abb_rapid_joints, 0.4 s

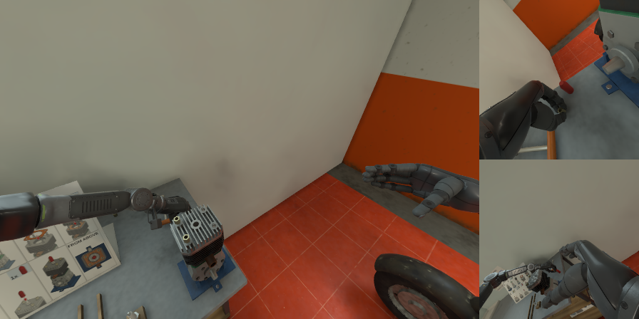R joints 26 128 -62 118 33 60 137, 280 -353 370, 0 98 -17, 100 -2 -6, 96, tips 15 -12 123, 21 106 124, 4 106 125, -13 107 122, -28 104 102. L joints 88 35 -124 82 119 -21 -36, 514 138 22, 0 1 -100, -50 87 1, 4, tips 16 -38 124, 24 -56 126, 6 -57 125, -10 -40 61, -21 -40 55. Torso joints 380. Base. Camera 77 -15 636, 79 -12 -61, -15 -99 0
T_ROB_R: MoveAbsJ [25.6,127.5,-61.7,117.8,33.5,60.4,137.2], vmax, fine, tool0;
T_ROB_R: g_MoveTo 96.0;
T_ROB_R: Set_thumb [15.0,-12.1,123.1];
T_ROB_R: Set_index [21.1,105.7,124.2];
T_ROB_R: Set_middle [4.0,106.3,125.3];
T_ROB_R: Set_ring [-12.5,106.9,121.6];
T_ROB_R: Set_little [-28.1,104.4,102.2];
T_ROB_L: MoveAbsJ [88.2,35.2,-124.4,81.5,119.4,-20.8,-35.8], vmax, fine, tool0;
T_ROB_L: g_MoveTo 3.5;
T_ROB_L: Set_thumb [15.6,-37.7,123.7];
T_ROB_L: Set_index [24.3,-55.8,126.0];
T_ROB_L: Set_middle [6.0,-56.6,125.5];
T_ROB_L: Set_ring [-9.8,-40.0,61.5];
T_ROB_L: Set_little [-20.8,-39.7,55.3];
Set_torso [379.9];
Set_base [0.0,0.0,0.0];

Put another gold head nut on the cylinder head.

T_ROB_R: MoveAbsJ [25.6,127.2,-61.9,117.7,33.4,60.2,136.9], vmax, fine, tool0;
T_ROB_R: Set_thumb [14.9,-12.0,123.1];
T_ROB_R: Set_middle [3.9,106.3,125.3];
T_ROB_R: Set_ring [-12.6,106.7,121.6];
T_ROB_L: MoveAbsJ [92.9,36.0,-126.0,84.5,120.2,-22.2,-34.3], vmax, fine, tool0;
T_ROB_L: g_MoveTo 0.0;
T_ROB_L: Set_thumb [15.5,-48.8,120.0];
T_ROB_L: Set_index [22.3,-48.6,123.7];
T_ROB_L: Set_middle [5.8,-48.9,122.3];
T_ROB_L: Set_ring [-9.8,-40.9,57.1];
T_ROB_L: Set_little [-20.8,-39.8,52.0];
Set_torso [382.3];
